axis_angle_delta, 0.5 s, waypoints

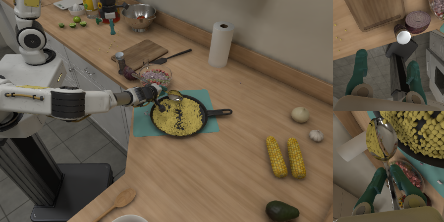R 599 115 91, 54 70 -46, -45 -22 -87, 7. L 345 414 250, 0 0 -100, 21 -98 0, 72. Camera 601 -722 824, 1 69 -72, 100 -1 0

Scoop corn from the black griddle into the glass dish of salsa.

right position: 0.3 -1.1 -1.1; rotation: -0.51 -0.70 0.50 0.1; gripper: 0.0
left position: 0.0 -0.1 0.0; rotation: -0.16 0.00 -0.99 0.9
